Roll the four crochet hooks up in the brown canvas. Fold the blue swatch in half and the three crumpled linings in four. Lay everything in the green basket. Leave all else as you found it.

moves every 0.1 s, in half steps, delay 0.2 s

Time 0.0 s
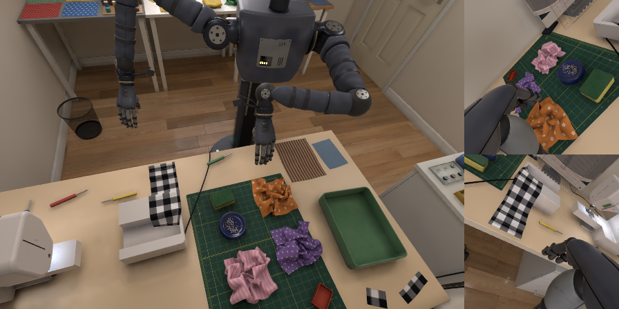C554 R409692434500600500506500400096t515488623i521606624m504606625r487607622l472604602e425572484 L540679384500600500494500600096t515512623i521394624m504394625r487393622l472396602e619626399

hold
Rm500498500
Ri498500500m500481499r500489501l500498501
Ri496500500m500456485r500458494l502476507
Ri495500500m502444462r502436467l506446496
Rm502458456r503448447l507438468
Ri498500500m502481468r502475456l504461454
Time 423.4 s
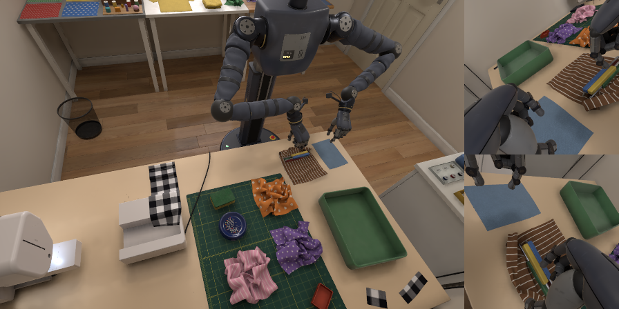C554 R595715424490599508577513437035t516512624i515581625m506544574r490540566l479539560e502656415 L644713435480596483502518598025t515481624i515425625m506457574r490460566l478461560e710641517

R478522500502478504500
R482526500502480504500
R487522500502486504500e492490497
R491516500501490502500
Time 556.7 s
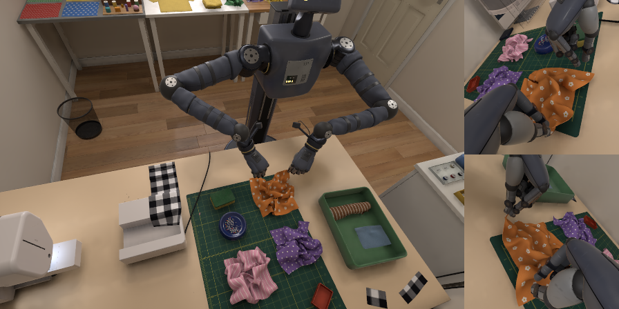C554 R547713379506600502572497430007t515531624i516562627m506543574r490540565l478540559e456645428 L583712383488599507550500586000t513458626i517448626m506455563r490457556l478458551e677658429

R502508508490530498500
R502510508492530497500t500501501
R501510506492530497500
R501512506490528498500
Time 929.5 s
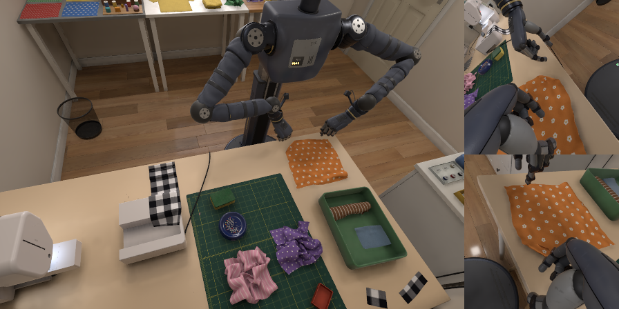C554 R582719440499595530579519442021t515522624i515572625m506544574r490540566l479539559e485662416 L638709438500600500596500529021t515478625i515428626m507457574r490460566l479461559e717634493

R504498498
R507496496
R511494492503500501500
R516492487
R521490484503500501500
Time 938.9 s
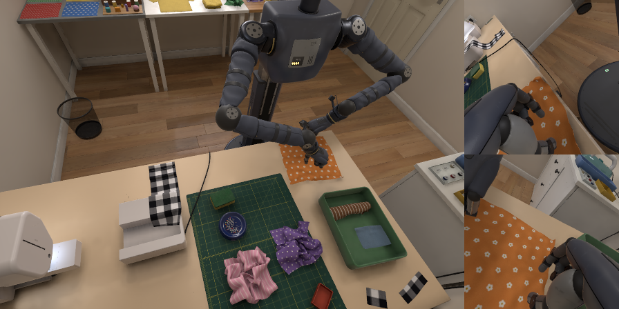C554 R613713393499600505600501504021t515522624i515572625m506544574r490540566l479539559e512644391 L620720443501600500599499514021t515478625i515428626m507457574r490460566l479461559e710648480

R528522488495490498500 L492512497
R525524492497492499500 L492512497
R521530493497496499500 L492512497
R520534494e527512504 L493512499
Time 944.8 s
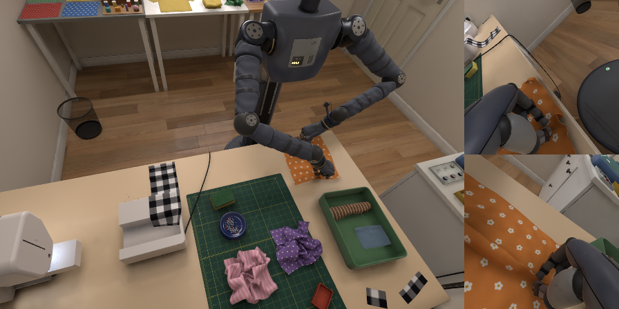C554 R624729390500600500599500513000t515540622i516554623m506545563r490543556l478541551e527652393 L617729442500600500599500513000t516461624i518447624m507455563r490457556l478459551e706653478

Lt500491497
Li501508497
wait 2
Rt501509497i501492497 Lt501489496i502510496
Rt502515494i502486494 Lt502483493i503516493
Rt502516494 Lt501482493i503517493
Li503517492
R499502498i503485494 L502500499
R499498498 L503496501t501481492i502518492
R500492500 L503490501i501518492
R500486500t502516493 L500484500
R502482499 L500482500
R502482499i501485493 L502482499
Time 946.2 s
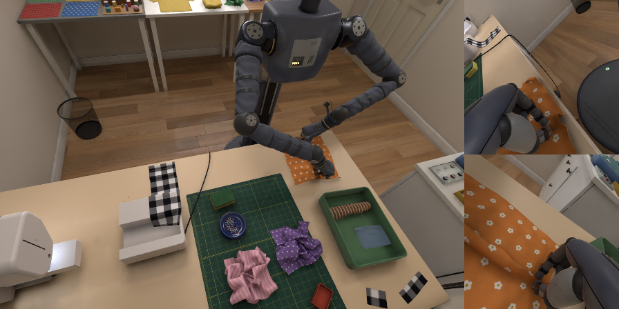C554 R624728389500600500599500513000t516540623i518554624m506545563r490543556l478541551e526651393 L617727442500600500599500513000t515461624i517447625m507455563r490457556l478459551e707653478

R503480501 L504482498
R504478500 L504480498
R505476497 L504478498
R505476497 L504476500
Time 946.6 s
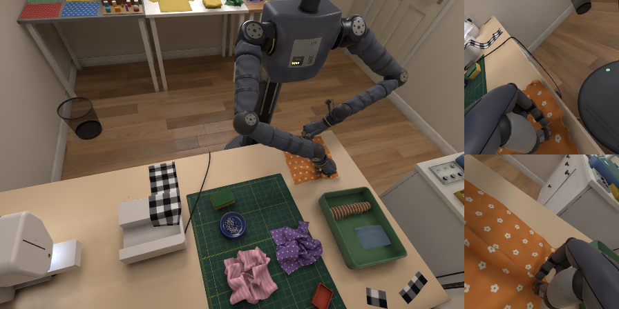C554 R624724389500600500599500513000t515540623i516554624m506545563r490543556l478541551e526649392 L618724442500600500599500513000t515461623i516447625m507455563r490457556l478459551e708651478

R506474499500498500500 L506474499500498500500
R511472499 L507472496
R516470496500496500500 L511470494500496500500
R518470495 L515470494500496500500
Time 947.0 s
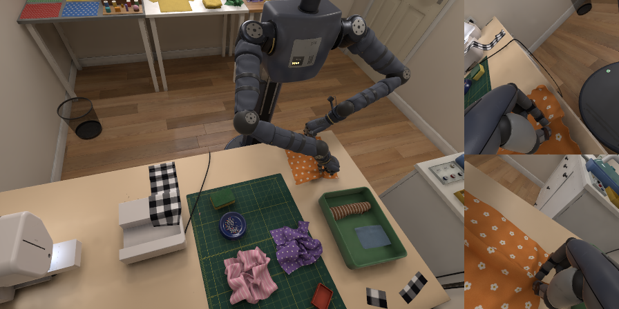C554 R625718389500600500599500514000t515540623i516554624m506545563r490543556l478541551e527647390 L619718441500600500599500514000t515461623i516447625m507455563r490457556l478459551e709648479

R522468495500496500500 L517468493500496500500
R526466493500496500500 L519466493
R530466493500496500500 L520466492500496500500
R530466493500496500500 L522468491
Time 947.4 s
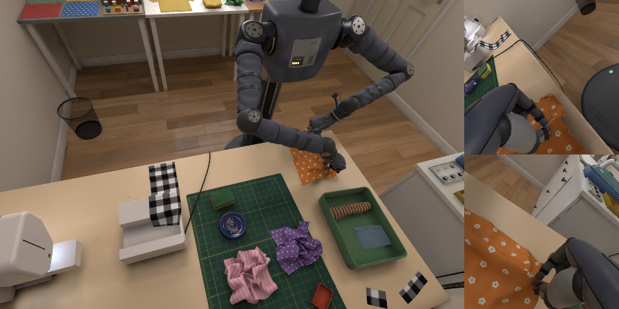C554 R630712388500600500599500516000t515540623i516554624m506545563r490543556l478541551e531644389 L622711440500600500599500517000t515461623i516447625m507455563r490457556l478459551e712643481

R530468493 L522470491500496500500
R529470494500496500500e529480494 L521470493
R527472495 L520472494502496499500
R526474493500498500500 L520474494
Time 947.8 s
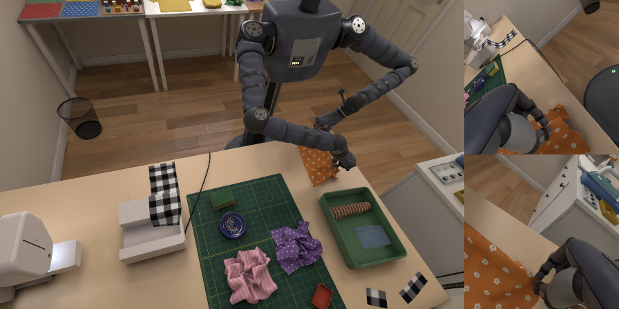C554 R636705386500600500598500519000t515540623i516554624m506545563r490543556l478541551e537641388 L627704438500600499598500519000t515461623i516447625m507455563r490457556l478459551e714638484

R525476496500498500500 L517476493500498500500
R525478496500496500500 L518478495500498500500
R525478496 L518480495500496500500
R523482497500498500500 L518482495
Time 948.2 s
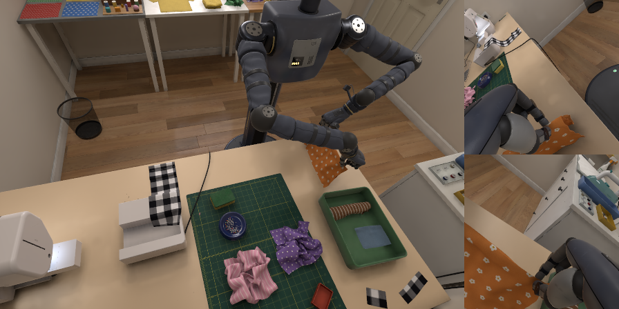C554 R641700385499600500598501521000t515540623i517554624m506545563r490543556l478541551e541638388 L630699437500600500598500521000t515461623i516447625m507455563r490457556l478459551e716635486

R521484498 L516484496500498500500
R520484499499498498500 L516484496500498500500
R520484499499496498500 L514486497500498500500
R517486498 L514488497500498500500
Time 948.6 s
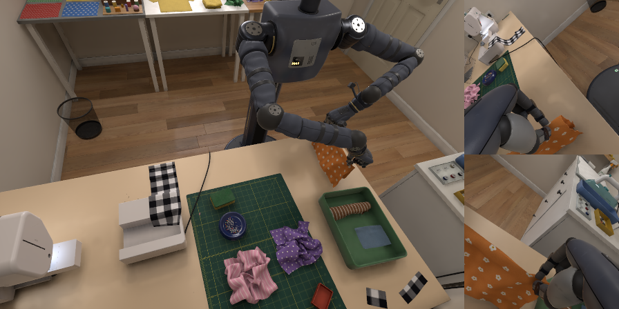C554 R647695384500600500597500523000t515540623i517554624m506545563r490543556l478541551e547637388 L634695436500600500597500523000t515460623i517447625m507455563r490457556l478459551e717631490

R517490498500498500500 L512488498500498500500
R515492499 L511490499500498500500
L506496499
L502500499
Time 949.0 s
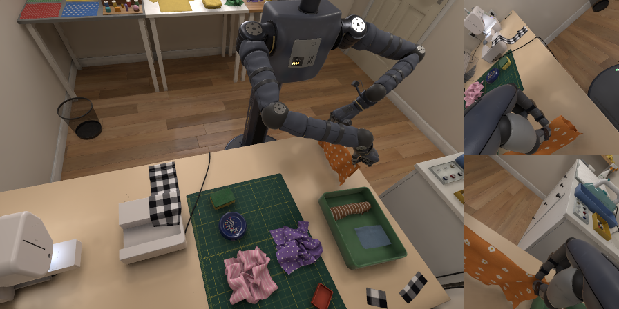C554 R651693384500600500597500525000t515540623i517554624m506545563r490543556l478541551e551636389 L637692435500600500597500525000t515460623i517447625m507455563r490457556l478459551e718629492

hold
hold
hold
hold
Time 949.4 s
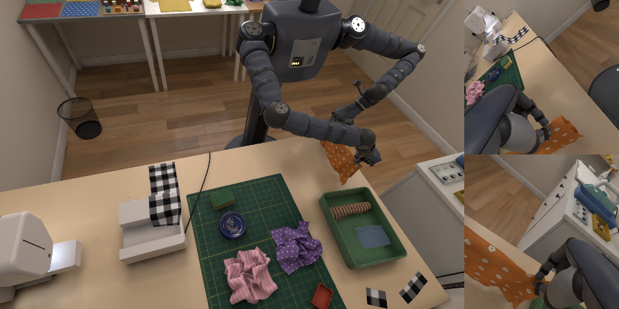C554 R651692384500600500597500525000t515540623i517554624m506545563r490543556l478541551e551636389 L638692435500600500597500525000t515460623i517447625m507455563r490457556l478459551e718629492

hold
hold
hold
hold
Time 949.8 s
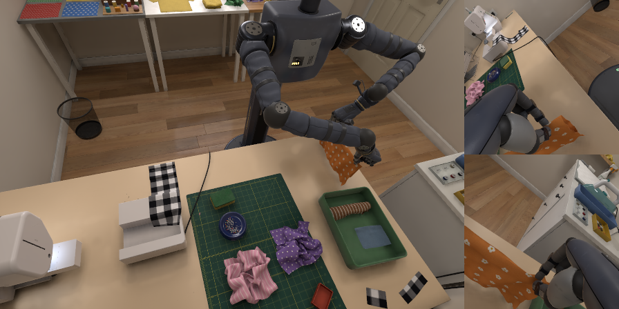C554 R651692384500600500597500525000t515540623i517554624m506545563r490543556l478541551e551636389 L638692435500600500597500525000t515460623i517447625m507455563r490457556l478459551e718629492

R500498500
hold
hold
hold
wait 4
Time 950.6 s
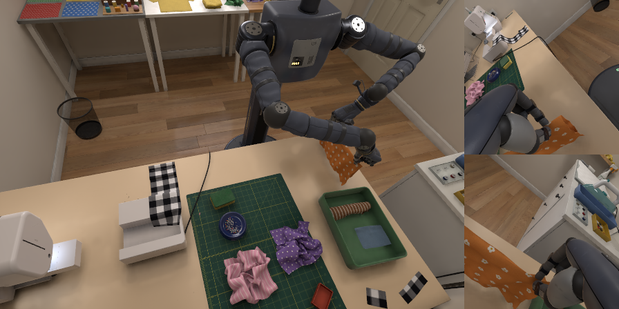C554 R651692384500600500597500525000t515540623i517554624m506545563r490543556l478541551e551636389 L638692435500600500597500525000t515460623i517447625m507455563r490457556l478459551e718629492

hold
hold
hold
hold
hold
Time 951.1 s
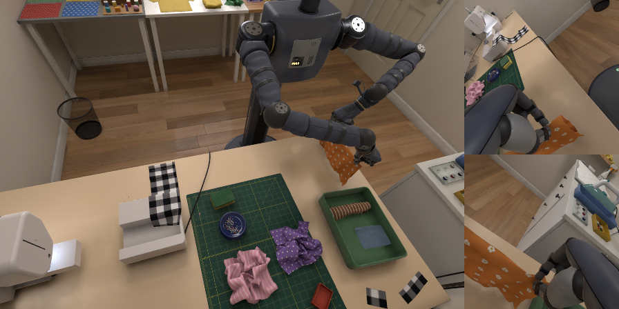C554 R651692384500600500597500525000t515540623i517554624m506545563r490543556l478541551e551636389 L638692435500600500597500525000t515460623i517447625m507455563r490457556l478459551e718629492

hold
hold
hold
hold
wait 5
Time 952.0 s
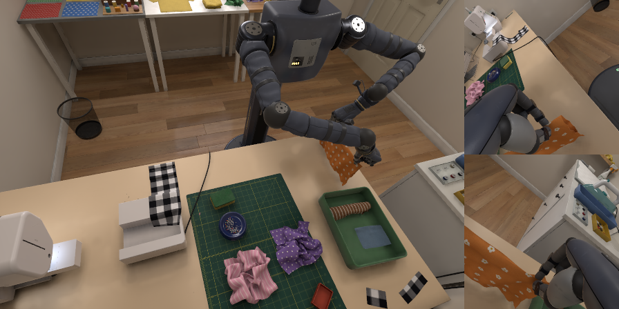C554 R651692384500600500597500525000t515540623i517554624m506545563r490543556l478541551e551636389 L638692435500600500597500525000t515460623i517447625m507455563r490457556l478459551e718629492

hold
hold
hold
hold
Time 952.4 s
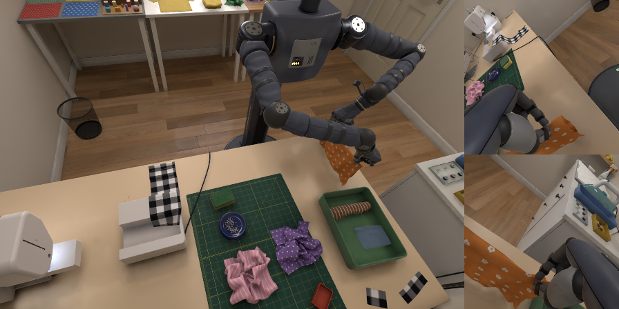C554 R651692384500600500597500525000t515540623i517554624m506545563r490543556l478541551e551636389 L638692435500600500597500525000t515460623i517447625m507455563r490457556l478459551e718629492

hold
hold
R497504499 L498502501
R495506498 L496506500
R492508497 L495510498
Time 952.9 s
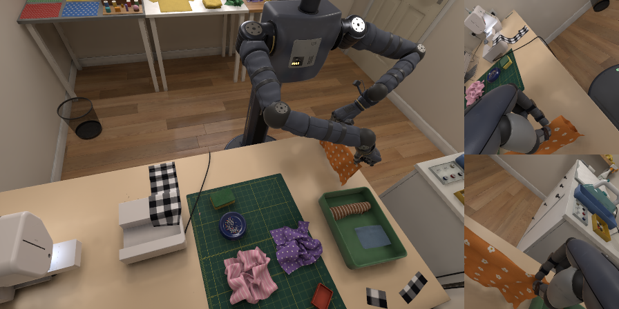C554 R651692384500600500597500525000t515540623i517554624m506545563r490543556l478541551e551636389 L638692435500600500597500525000t515460623i517447625m507455563r490457556l478459551e718629492

R492510497 L492512497
R492512497 L490512498
R492512497 L492512497
R489512497 L492512497
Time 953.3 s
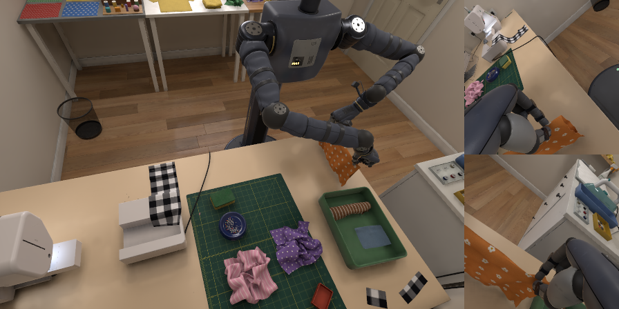C554 R650694383500600500597500525000t515540623i517554624m506545563r490543556l478541551e550637389 L636694435500600500597500525000t515460623i517447625m507455563r490457556l478459551e717631490

R487514498 L489514497
R487516496 L487516496
R485516497 L485518497
R484518495 L483520498
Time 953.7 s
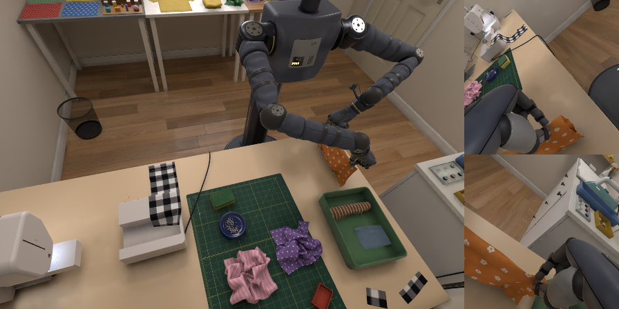C554 R648697383500600500597500525000t515540623i517554624m506545563r490543556l478541551e548639389 L634697434500600500597500525000t515460623i517447625m507455563r490457556l478459551e716633488

R481520494e487502498 L482520496e494510480
R479520495 L481520494
R479520495 L478520493
R477524494 L477522494
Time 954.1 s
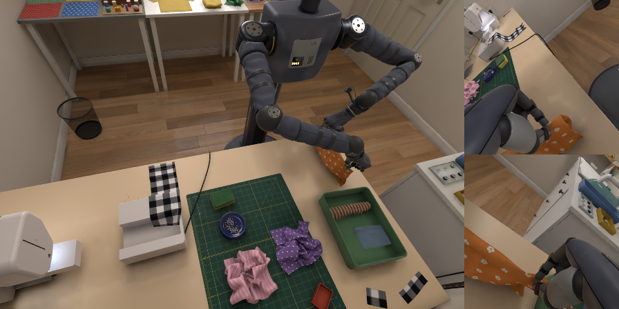C554 R644701382500600500597500525000t515540623i517554624m506545563r490543556l478541551e544640389 L631701433500600500597500525000t515460623i517447625m507455563r490457556l478459551e715636484

R477524494 L477522494
R477522494 L477524494
R477524494 L477524494
R477524494 L477524494
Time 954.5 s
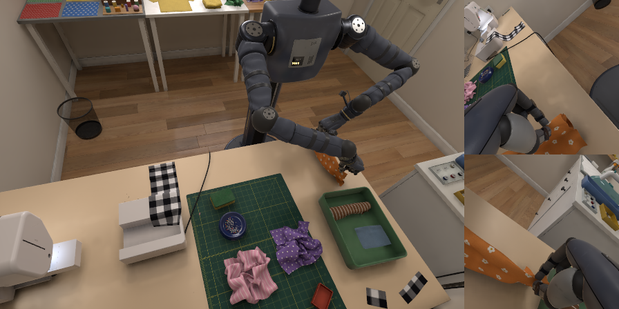C554 R639706381500600500597500525000t515540623i517554624m506545563r490543556l478541551e540643389 L626706432500600500597500525000t515460623i517447625m507455563r490457556l478459551e712641479

R476522492 L475522495
R474522493 L476522492
R475524495 L476522492
R474524493 L474524493
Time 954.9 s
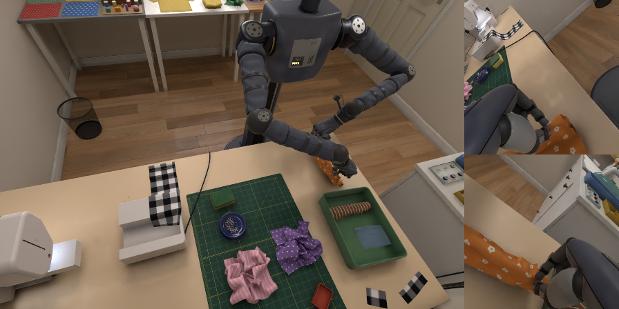C554 R634711379500600500597500525000t515540623i517554624m506545563r490543556l478541551e536646390 L621711431500600500597500525000t515460623i517447625m507455563r490457556l478459551e709646475

R476522492 L474522493
R477522494 L477520494
R477520494 L477520494
R477518494 L475520495
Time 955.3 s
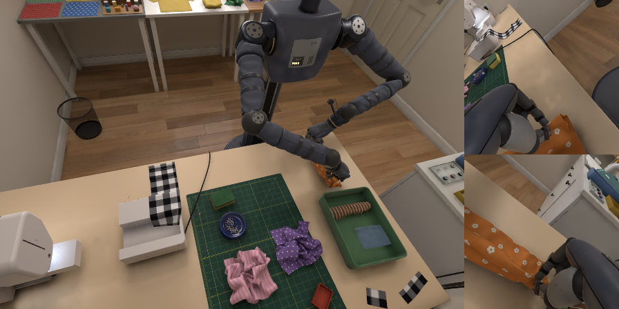C554 R629716378500600500597500525000t515540623i517554624m506545563r490543556l478541551e532648391 L615716429500600500597500525000t515460623i517447625m507455563r490457556l478459551e705651472

R477518494 L477520494
R474520493 L477520494
R476518492 L477518494
R477518494 L477516494
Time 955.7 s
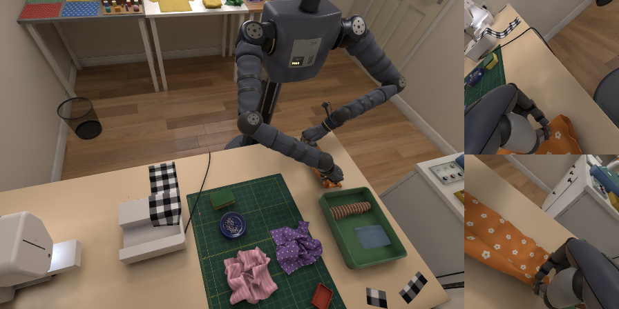C554 R623721376500600500597500525000t515540623i517554624m506545563r490543556l478541551e528650392 L610721428500600500597500525000t515460623i517447625m507455563r490457556l478459551e701656468

R478518496e488500499 L479516495
R479516495e488500499 L479516495
R481510494 L479512495
R482510496 L482510496
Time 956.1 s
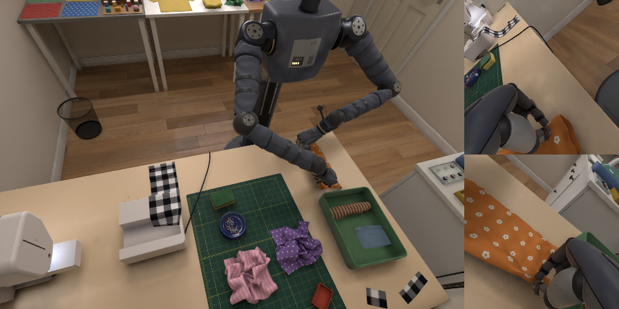C554 R618725375500600500597500525000t515540623i517554624m506545563r490543556l478541551e525651392 L605725427500600500597500525000t515460623i517447625m507455563r490457556l478459551e697659466

R484508495 L484508495
R487506496 L487508496
R487506498 L487506498
R487504498 L489504497
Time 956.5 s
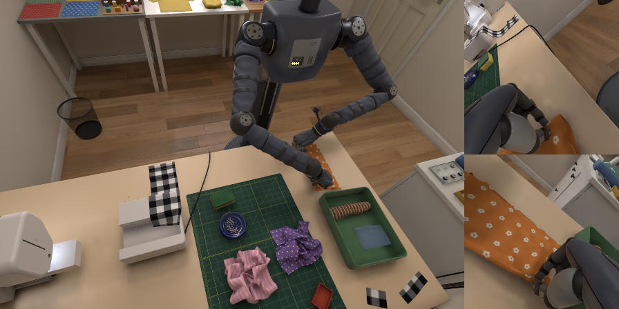C554 R615727374500600500597500525000t515540623i517554624m506545563r490543556l478541551e523652393 L602727426500600500597500525000t515460623i517447625m507455563r490457556l478459551e694662464

R489504497 L489502497
hold
hold
hold
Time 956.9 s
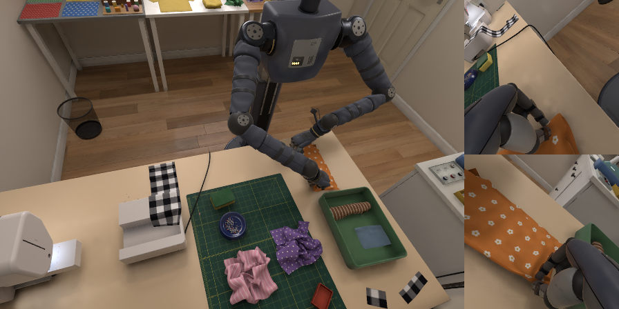C554 R612727373500600500597500525000t515540623i517554624m506545563r490543556l478541551e521652393 L599728425500600500597500525000t515460623i517447625m507455563r490457556l478459551e693663463

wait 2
Rt502514495i502487495r500500501l500500501 Lt502484494i503516493m500500501l500500501
Rt501502499i500499499m500500502r500498504l500500503 Lt501497498i501503498m500502503r500502503l500500503
Rt501486501i499514501m500499506r500496505l501498507 Lt500513501i498486501m499500506r500502507l501502507
Rt501479502i499520502m500499506r500498508l501498505 Lt500521501i497479500m499502508r500502508l501502505
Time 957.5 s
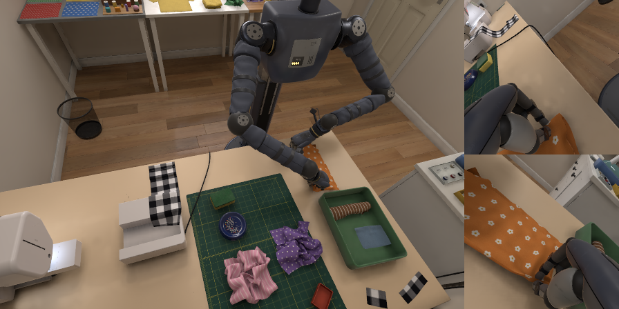C554 R612727374500600500597500525000t515540623i516554624m506545563r490543556l478541551e521652393 L599728425500600500597500525000t515460623i518447625m507455563r490457556l478458551e693663463

Rt500479502i499520502m500499508r500499506l500499503 Lt500521502i497479501m500501506r500501506l500501503
Rt499489501i499510501m500499506l500500502 Lt500512500i499489500m500500502r500501503l500500502
Rr500500502l500499502 Lt500504500m500500502r500500502
Rm500500502l501499502 Lm500499503
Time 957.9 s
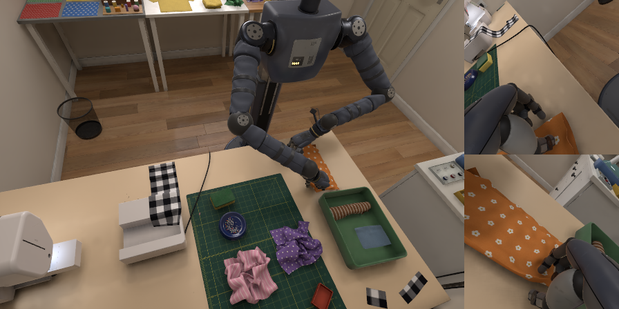C554 R612727373500600500597500525023t515521625i515574626m506544571r490540564l478540557e521652393 L599728425500600500597500525022t515479625i515427625m506457571r490459564l478460557e693663463

Lr500500501l500500501
R498500501l500500501
hold
Ri500499500 Ll501500501
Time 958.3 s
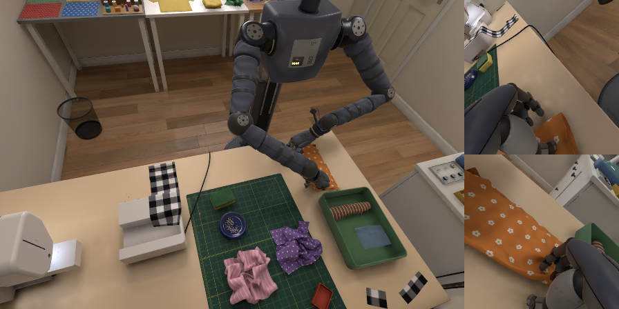C554 R612727374500600500597500525025t515519625i515575626m507544574r490540566l479539559e521652393 L599728425500600500597500525026t515481624i515425625m506456574r490460566l478460559e693663463

hold
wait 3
R500496500 L500498500
R500492500 L500492500
R500484500 L500484500
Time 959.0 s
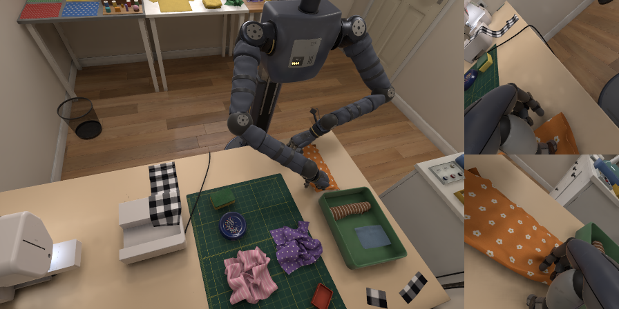C554 R612727374500600500597500525025t515519625i515574626m507544574r490540566l478539559e521652393 L599728425500600500597500525026t515481624i515425625m506456574r490460566l479460560e693663463

R500474500 L500476500
R500466500 L500468500
R500462500501502502500 L500464500500498500500
R497464499503506501500 L503464501500494500500
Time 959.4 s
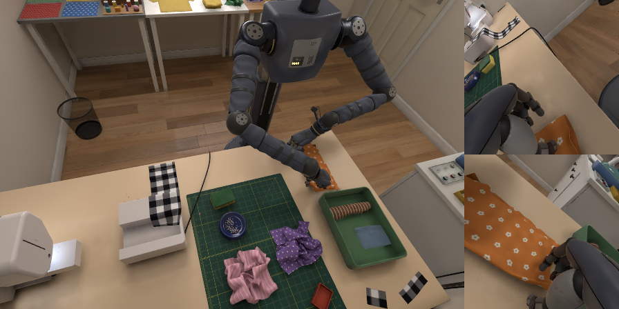C554 R612722374500600500597500525025t515519625i515574626m507544574r490540566l478539559e520650392 L599723425500600500597500525026t515481624i515425625m506456574r490460566l479460560e694662462

R494470501504512500500 L510470502503488501500
R489476501504516500500 L520478503504484503500e518484513
R485480501503518501500 L530482505504484503500e525482521
R483484502503518501500e473480496 L536484504503484501500
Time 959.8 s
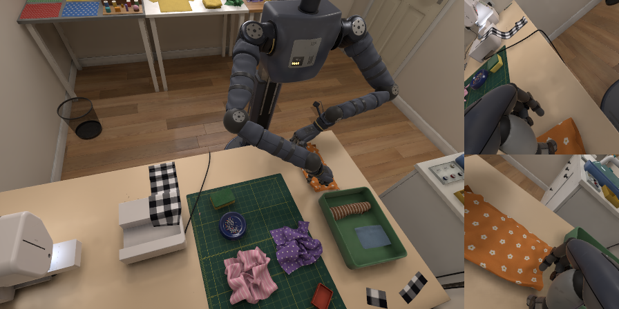C554 R611716374500600502598500519025t515519625i515574626m507544574r490540566l478539559e517647391 L601717425500600501595500531026t515481624i515425625m506456574r490460566l479460560e695660463

R480484501504518500500 L540484504503486501500
R479484502504516500500 L541486506503486501500
R477488503504516500500 L543488505504486503500
R479488504504518500500 L543490505504486503500
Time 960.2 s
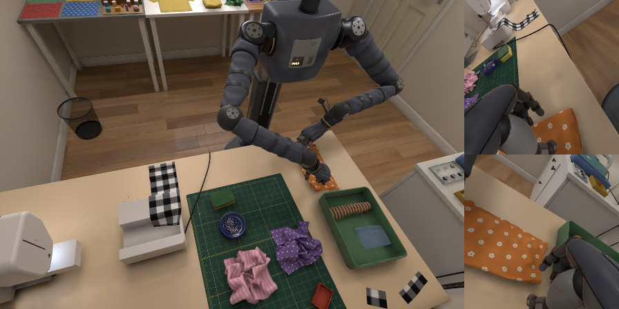C554 R607712374500600505600500504025t515519625i515574626m507544574r490540566l478539559e510643391 L610713426498600503590500543026t515481624i515425625m506456574r490460566l479460560e703655471

R483488507504518500500 L543492505504486500500
R488490506504516500500 L543492505504486500500
R490492507504516500500 L544490502503486501500
R493492508504518500500 L541492501503484501500
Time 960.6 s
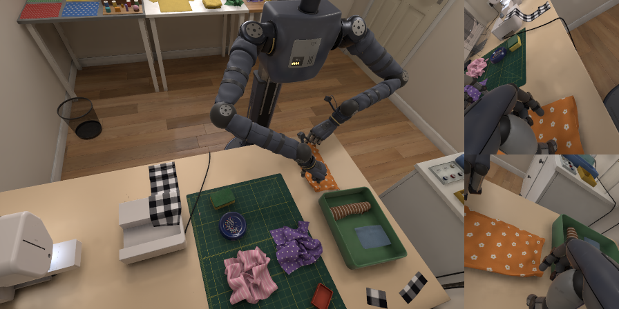C554 R603710376501600508600500491025t515519625i515574626m507544574r490540566l478539559e504641392 L619711427497600506585500552026t515481624i515425625m506456574r490460566l479460560e708650478

R497492511504518498500 L537492501504484503500
R497492511504516498500 L533492499502484504500
R497492511504516498500 L530492498502484504500
R497494511505516497500 L530492498504484503500
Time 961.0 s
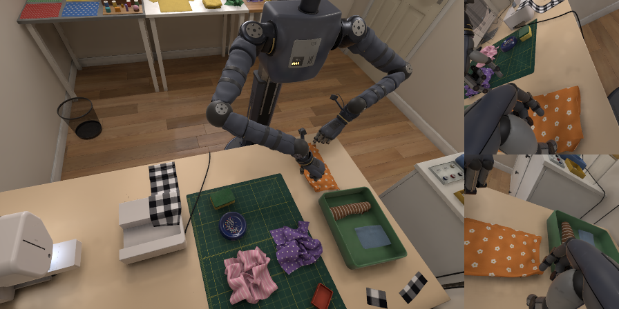C554 R602708378503599511598499478025t515519625i515574626m507544574r490540566l478539559e501641393 L627709427494600507578500562026t515481624i515425625m506456574r490460566l479460560e712645485

R497496511505516497500e488498504 L530494498504484503500
R497496511504518500500 L529494496502484504500
R498494513504518500500 L529494494502484504500
R497494515505516497500 L530494493504484503500
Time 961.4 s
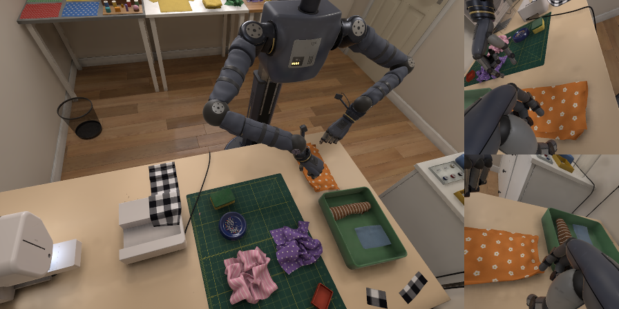C554 R602707380506599513594499466025t515519625i515574626m507544574r490540566l478539559e499641394 L633707426491599508570501571026t515481624i515425625m506456574r490460566l479460560e714642490

R496494513505516497500 L529492494502484504500
R496496513504516498500 L528492492502484504500
R497496515504518498500 L526494493502484504500
R497496515505518497500 L527496491502484504500
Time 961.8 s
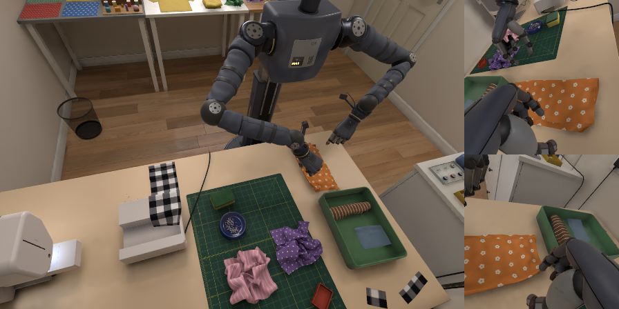C554 R601706383510598516589499455025t515519625i515574626m507544574r490540566l478539559e496643396 L640706425487599509561501579026t515481624i515425625m506456574r490460566l479460560e715638494

R498496517505516497500 L526496489503484505500
R498496514504516498500 L526496489505484504500
R499498516504516498500 L524496490504484503500
R499498519504518498500 L521496489502484504500
